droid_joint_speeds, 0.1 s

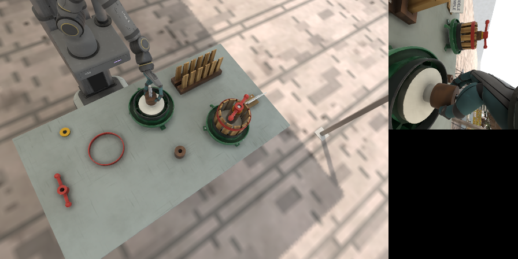R joints -61 17 -31 124 -89 25 70, 484 136 907, 32 -54 -78, 86 50 0, 44, tips 13 11 105, 20 68 106, 5 67 105. Torso joints 508. Base. Camera 953 -88 1775, -25 32 -92, 56 82 13

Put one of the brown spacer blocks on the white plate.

[-0.05, 0.02, -0.02, 0.05, -0.26, 0.06, 0.29, 0.45, 0.009, -0.011, 0.000, 0.000, 0.022, 0.000, 0.000, 0.022, 0.002, 0.000, 0.000, 0.000, 0.00]
